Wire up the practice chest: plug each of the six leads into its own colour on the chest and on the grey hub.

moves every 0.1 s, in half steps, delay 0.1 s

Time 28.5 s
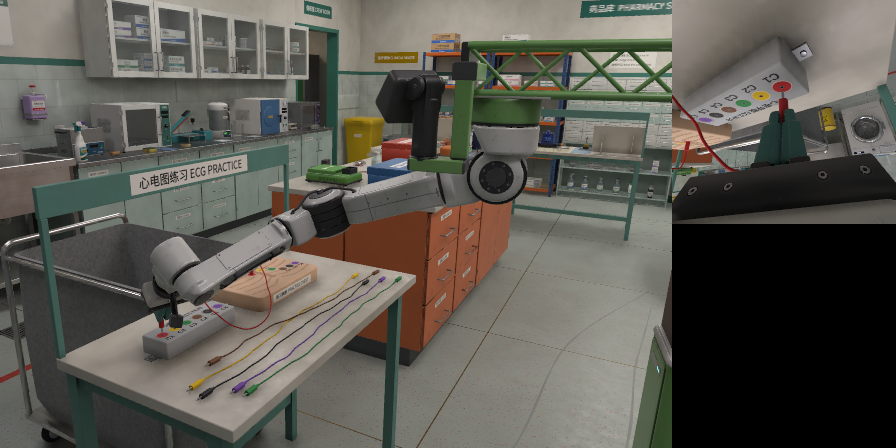C515 R402628531465577554420505441005e497568539

hold
hold
hold
hold
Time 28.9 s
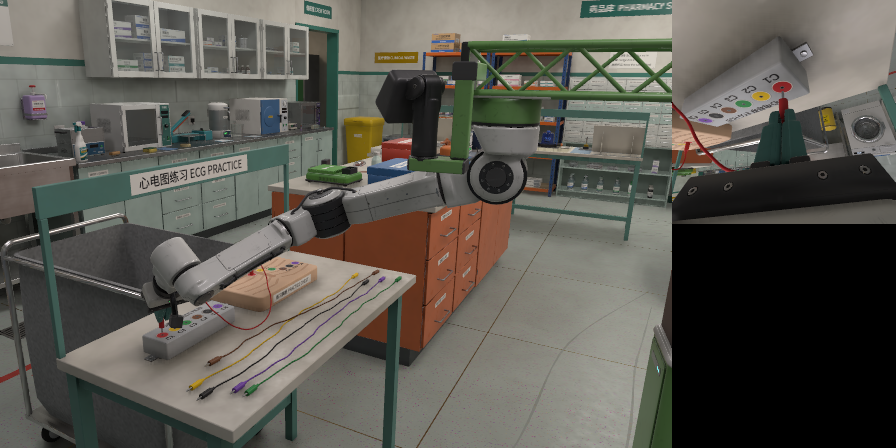C515 R402628531465577554420505441005e497568539

hold
R502502499
R502504499502500499500
R502508499
R500510500
R500512500
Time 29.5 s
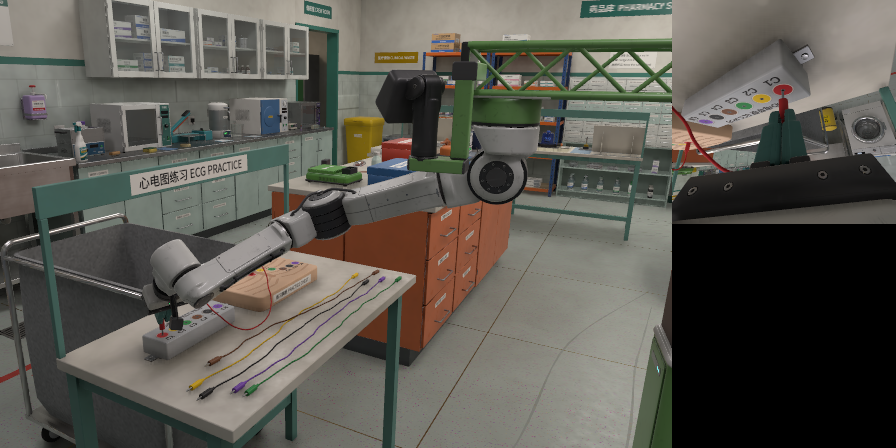C515 R402630531466577555420506441005e497569538

R500512500
R502514499
R503516501
R504516500
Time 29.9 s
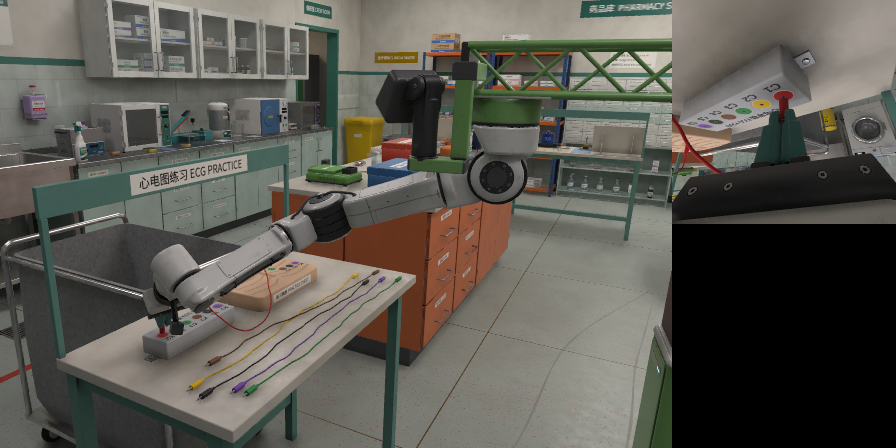C515 R402632531465576555420506441005e497570537

R506520501
R506524501
R507524503
R506522501
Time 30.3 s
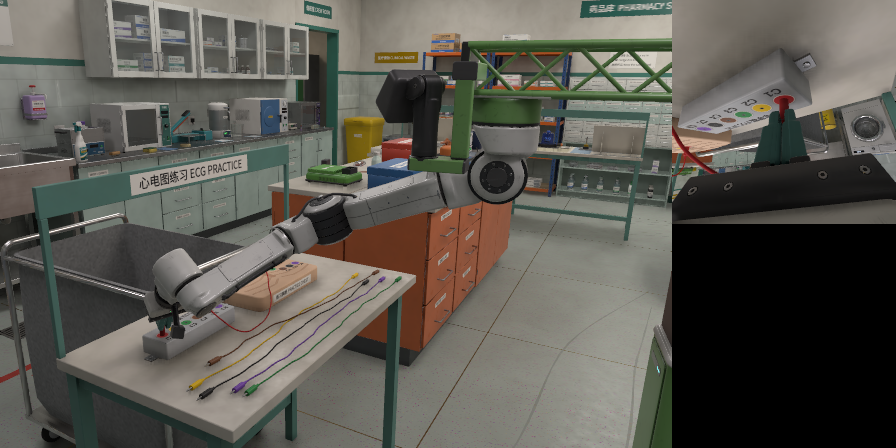C515 R402633531464575555420505441005e497571537

hold
hold
R503514501
R502506499
R500500500e498490501
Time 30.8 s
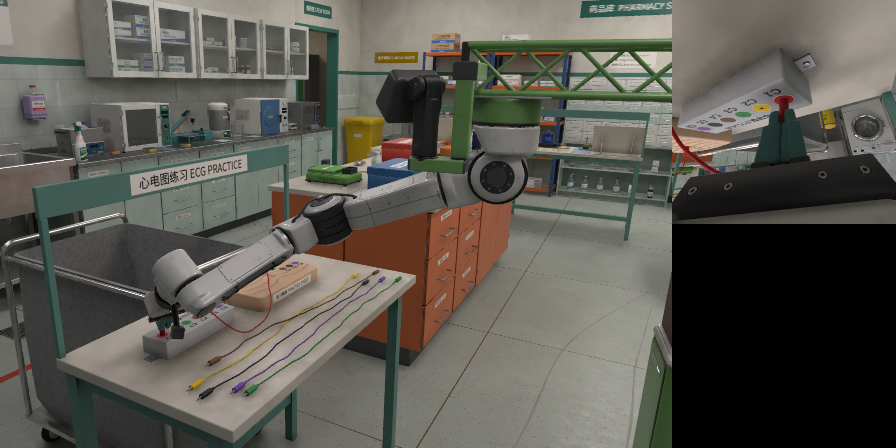C515 R402633531465576555420506441005e497571537

R500496500
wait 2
R500496500500500500510
R500496500501500502509
hold
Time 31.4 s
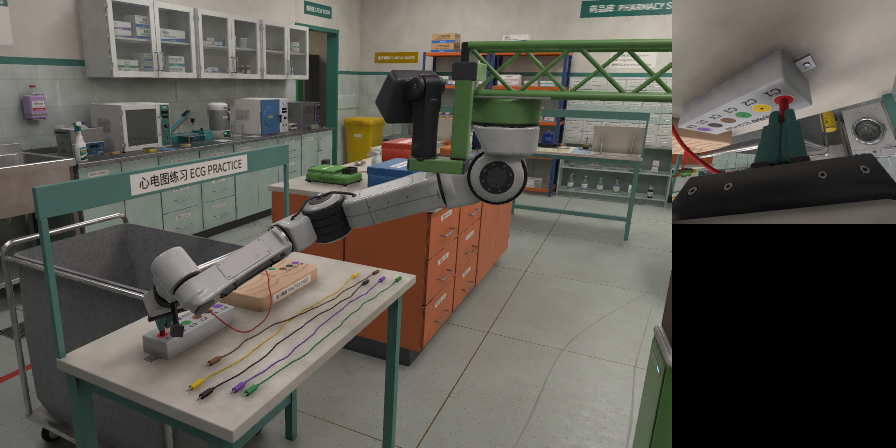C515 R402633531466577554420506441005e497570537

hold
hold
hold
R503488493
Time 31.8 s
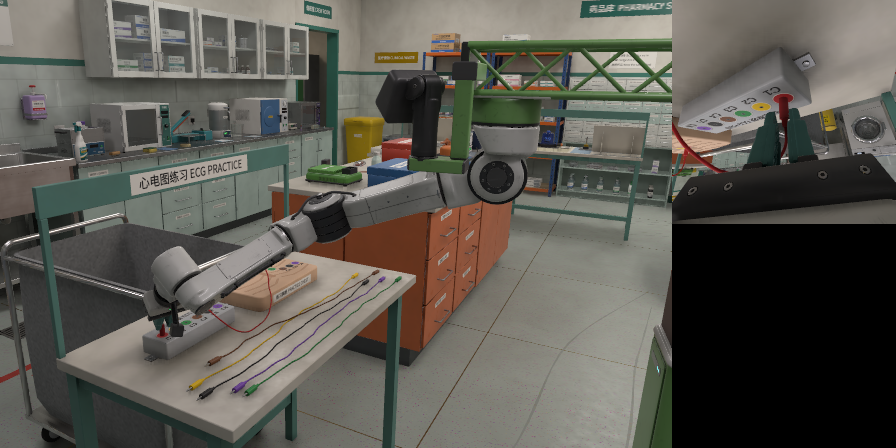C515 R402633531465576555420506441014e497570537

R509466485
R518438477499496494500
R529416470498488485500e492452533
R544412484495480477500e501446558
